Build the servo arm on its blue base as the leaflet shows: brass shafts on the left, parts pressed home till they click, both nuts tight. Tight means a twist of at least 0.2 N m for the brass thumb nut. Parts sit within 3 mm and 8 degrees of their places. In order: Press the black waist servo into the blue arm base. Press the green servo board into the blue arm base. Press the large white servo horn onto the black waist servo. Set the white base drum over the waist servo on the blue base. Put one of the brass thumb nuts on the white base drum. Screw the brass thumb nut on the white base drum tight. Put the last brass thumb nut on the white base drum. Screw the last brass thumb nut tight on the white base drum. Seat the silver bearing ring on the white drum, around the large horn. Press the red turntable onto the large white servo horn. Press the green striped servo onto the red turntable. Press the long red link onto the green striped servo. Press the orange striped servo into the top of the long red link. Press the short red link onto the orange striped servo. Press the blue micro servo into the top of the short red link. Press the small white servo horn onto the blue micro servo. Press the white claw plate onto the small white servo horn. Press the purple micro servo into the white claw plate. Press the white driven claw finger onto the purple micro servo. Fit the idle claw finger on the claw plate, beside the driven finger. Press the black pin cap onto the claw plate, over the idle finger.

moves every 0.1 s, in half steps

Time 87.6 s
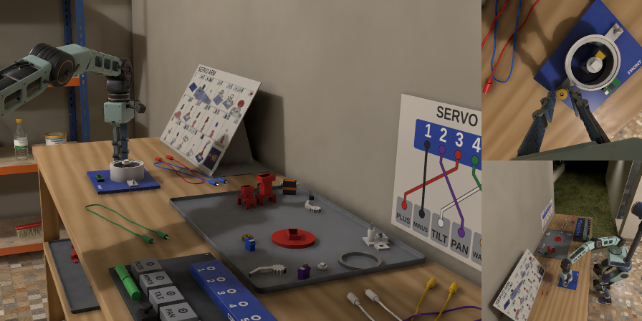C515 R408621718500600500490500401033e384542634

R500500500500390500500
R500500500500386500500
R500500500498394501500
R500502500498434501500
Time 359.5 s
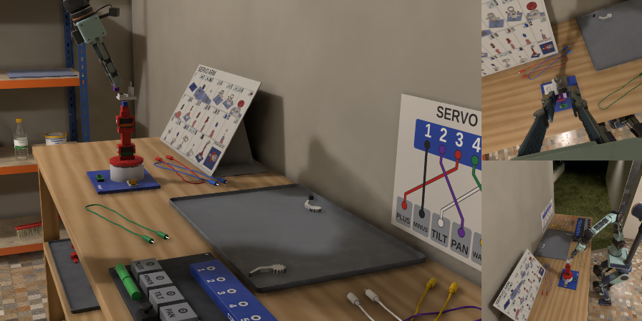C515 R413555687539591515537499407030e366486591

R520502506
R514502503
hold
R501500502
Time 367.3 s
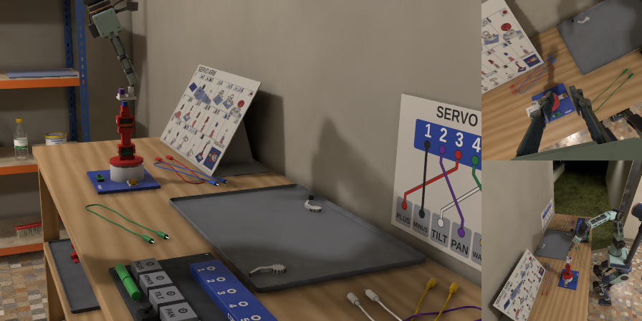C515 R428551670538592507516501401040e366484586

R573530399498566508500
R570532401499568510500
R567534407500568512500
R565532409502570511500
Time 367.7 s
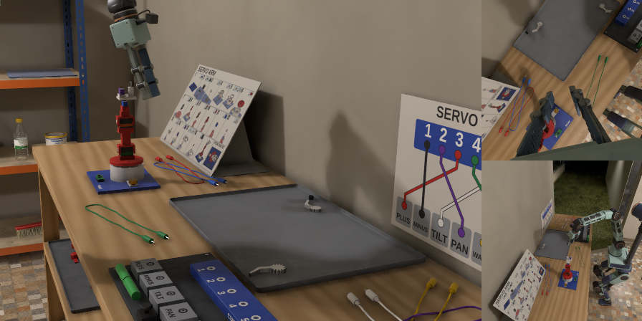C515 R444558649529595490466500406040e372486585

R561532413504570510500
R558532416505570508500
R557534418506570506503
R556534424506568506500
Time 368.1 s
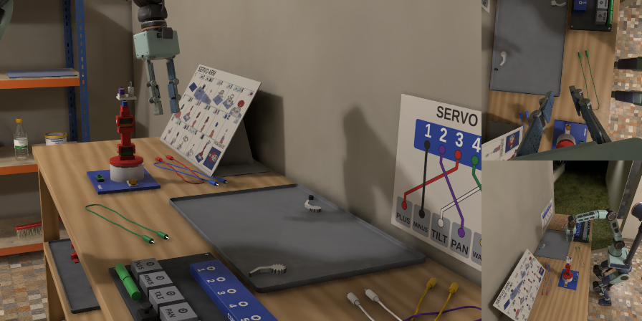C515 R457565631515597482423500436040e381489585

R556534424508570505500
R556534424509570504500
R551534424511568502500
R552534426510568501500
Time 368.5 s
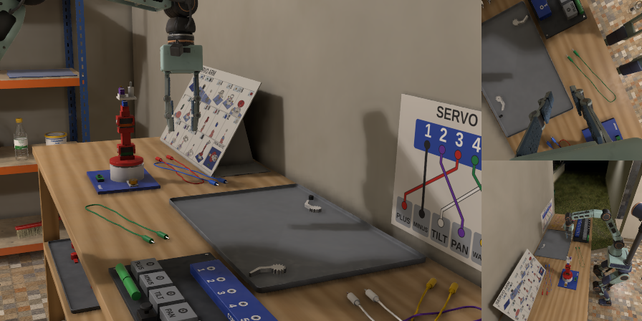C515 R468572614502599485401500483043e391494583

R554534425509570499500
R554536428511568498500
R554538425511568495500
R554538425508568495500
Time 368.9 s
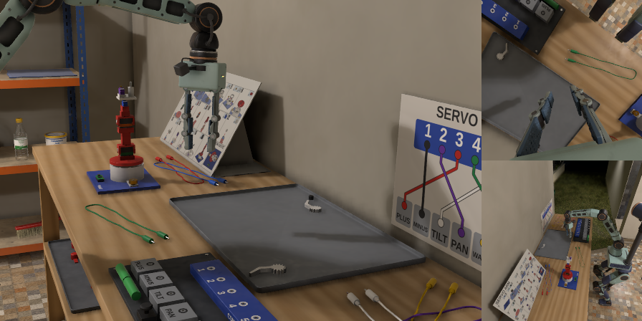C515 R480580598497600494406500534043e399498578

R554538425508570495500
R557540426509568492500
R558542420508568490500
R561542418505568490500
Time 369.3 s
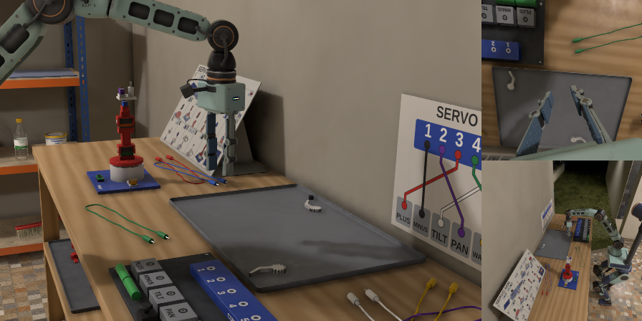C515 R493589581500600501436499577043e407504573

R562546415502570489500
R564550414502570489500
R566552410502568489500
R568556409501562487500
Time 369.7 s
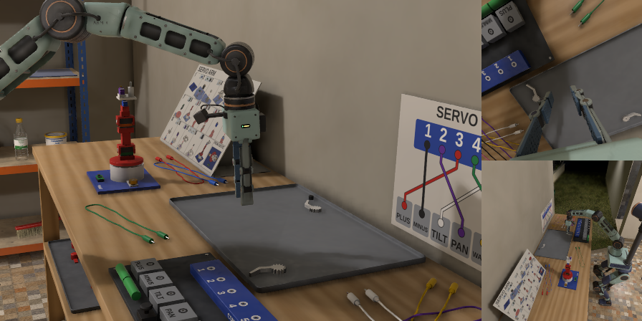C515 R507599562508600502483500599043e416513568

R566558410500558488500
R560558416498548489500
R551554432497532492500
R539546449497516495500
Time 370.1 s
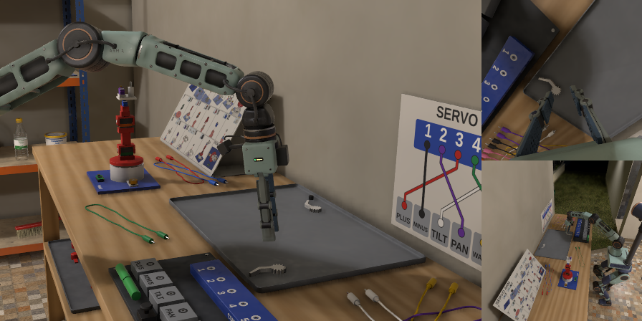C515 R520612544514599497519500598043e425527562

R524536468
R510526486
R503518498
hold
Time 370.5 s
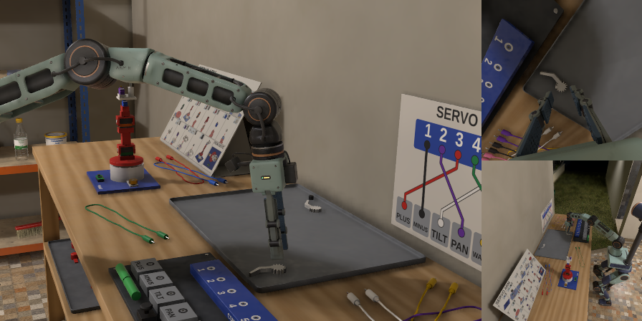C515 R523618540515599496521500598043e428533559

R501502502
hold
R500500500
R500504500
R500514500
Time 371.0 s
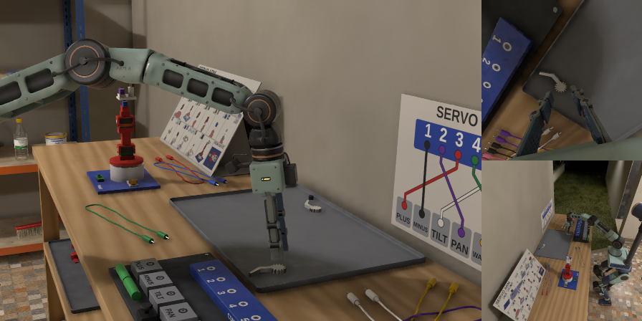C515 R523619540515599496521500598043e428533559

R500526500
R500532500
R500530500502500499500
R497524499
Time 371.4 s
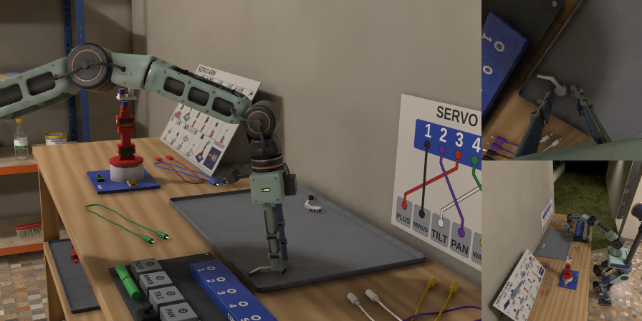C515 R523625540515599497521500598043e429535559

R499514498
R500506500
hold
R500500500500500500460
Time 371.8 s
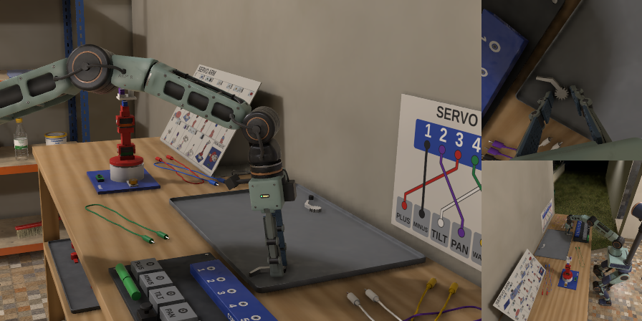C515 R523627540515599497521500598043e429535559

R500500500500500500460
R500500500500500500460
R500500500500500500466
hold
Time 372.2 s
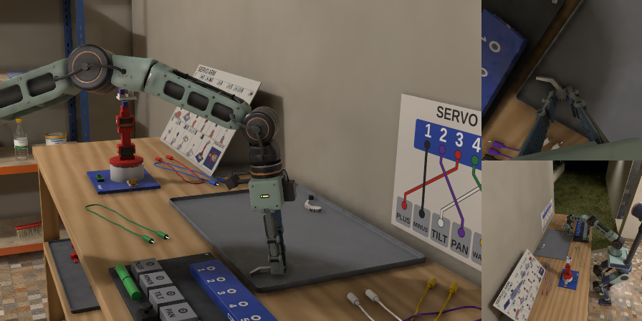C515 R523627540515599497521500598026e429535559

hold
hold
hold
R498478504
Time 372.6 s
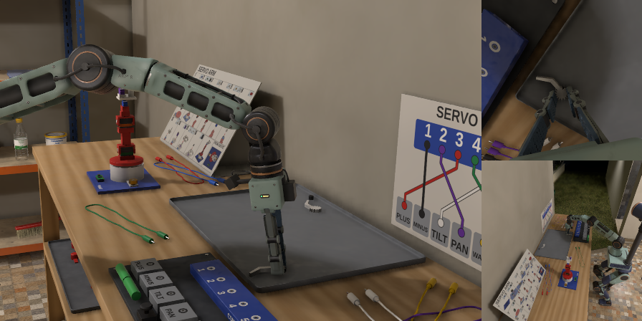C515 R523627540515599497521500598025e429535559

R494456509
R481440526500498500500
R467438545499494503500
R454434565499488503500
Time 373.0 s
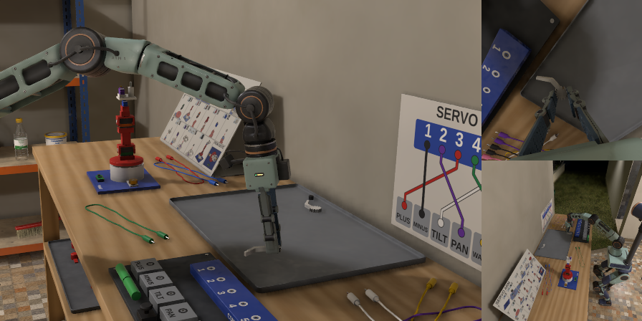C515 R519615545516599497519500598025e424525563

R444434579500482500500
R437436588500478500500
R437440588499476503500
R437442590500472504500
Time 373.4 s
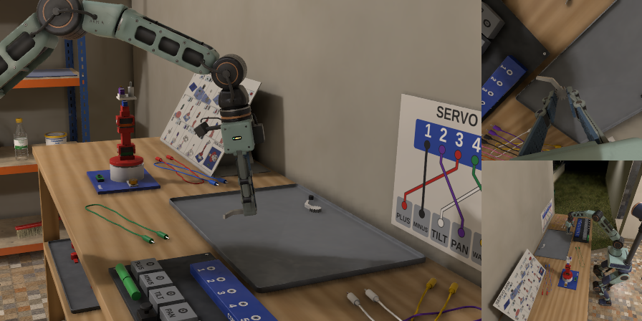C515 R506602563517599499503500600025e411508571

R435446591502472503500
R435448591501470502500
R435450591501468502500
R435450591499468503500
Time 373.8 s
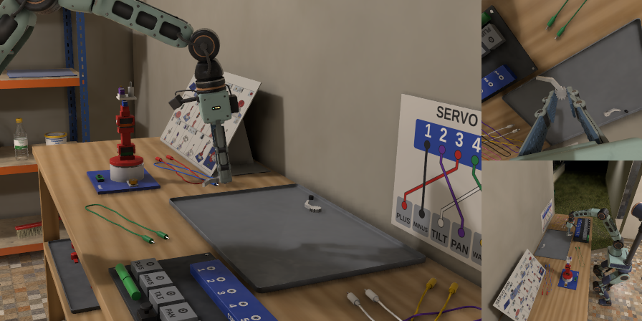C515 R492590583516599503481500598025e397496575

R437452590499468503500
R434452594501466502500
R435454591501466502500
R433454593501466502500
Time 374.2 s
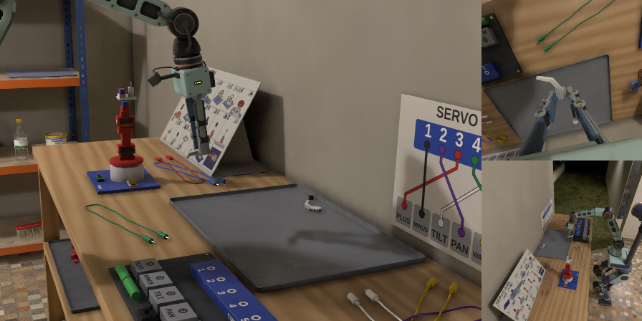C515 R478580603514599507457500590025e385490577

R433454595501466502500
R433456595501466502500
R434458594501466502500
R434460594500466500500
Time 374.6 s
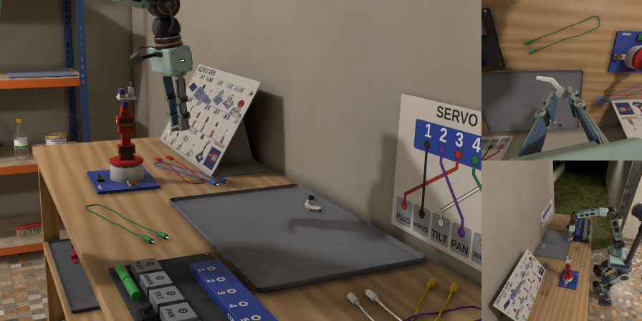C515 R463570624512599510435500576025e377486579

R433460593500468500500
R433460593501468502500
R434460597501468502500
R432462598501470502500
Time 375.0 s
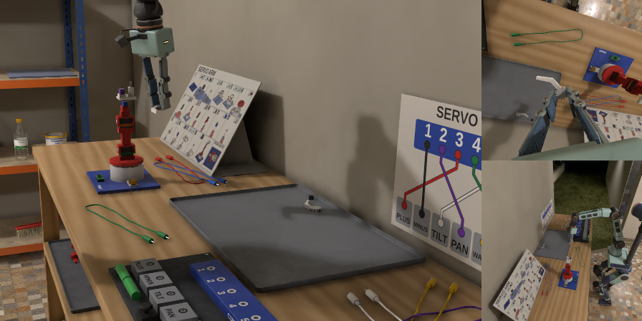C515 R448561644509599513419500558025e373485582

R433464595501472502500
R431464596500472500500
R431468596500474500500
R431470596501476502500
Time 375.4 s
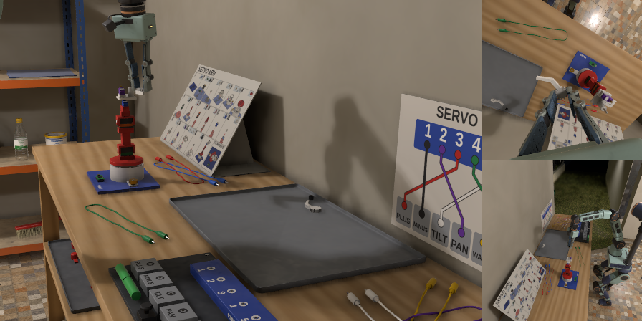C515 R433554665507599514409500541025e372487588

R434472594503478501500
R437478588503482501500
R445486578500488500500
R460498559500494500500
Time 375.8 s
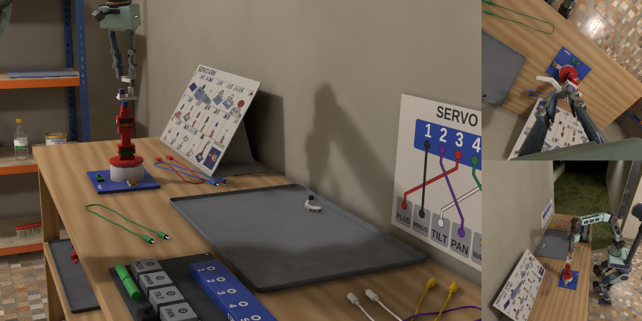C515 R419549684504599515404500528025e373491598

R473508539
R486514519
R496514505
R500510500
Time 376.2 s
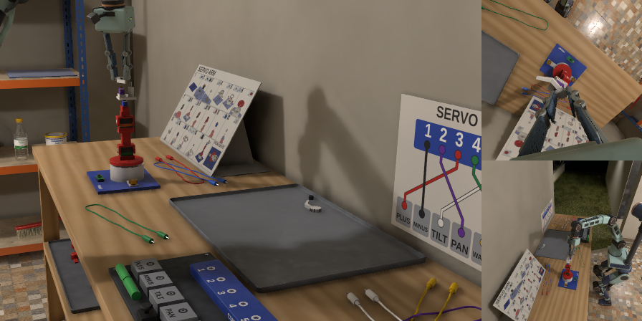C515 R416551689504599515404500528025e373492601

hold
hold
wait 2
R501504502
R501508502
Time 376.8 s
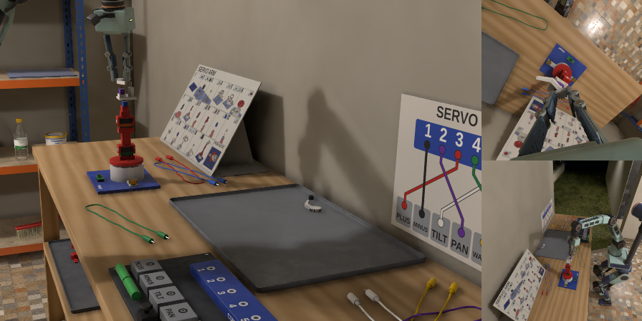C515 R416552689504599515404500528025e373492601

R501510502
R502510499
R502510499
R500508500
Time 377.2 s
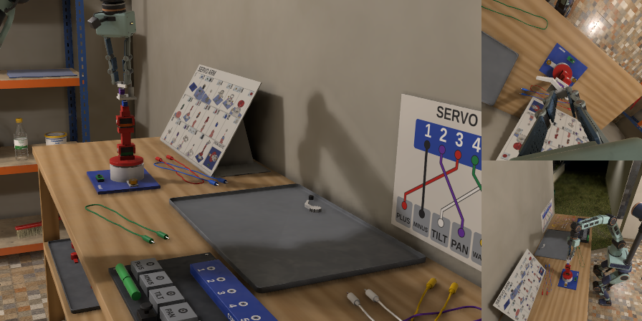C515 R416554689504599515404500528025e373492601

R498508501
R500506500
hold
hold
